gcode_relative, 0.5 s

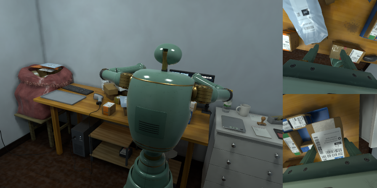R 529 -172 178, 0 0 -100, 0 -100 0, 80. L 396 272 225, 1 1 -100, 1 -100 -1, 67. Base. Camera -972 -243 786, 87 32 -37, 36 -93 6

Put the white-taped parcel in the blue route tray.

T1 G91 G1 X30.1 Y21.3 Z-17.9 A0.0 B0.0 C0.0 S65.3
